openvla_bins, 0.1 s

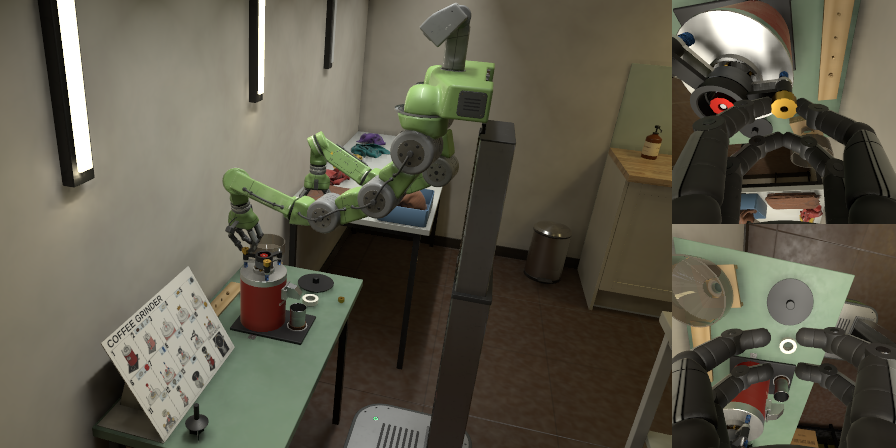R -76 -49 2088, -7 92 40, 100 8 -2, 20, tips 19 -18 131, 18 18 130, -18 18 130, -18 -18 130. L -287 69 1848, 5 79 62, -91 -22 35, 17, tips 18 16 146, 18 -17 146, -18 -6 142, -18 5 142. Base. Camera 1811, 7 -92 -40

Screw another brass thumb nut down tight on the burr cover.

128 128 128 128 128 128 41 128 128 128 128 128 128 128 128 128 128 128 128 129 129 126 125 167 145 2 128 128 128 128 128 128 128 128 128 128 128 128 128 128 128
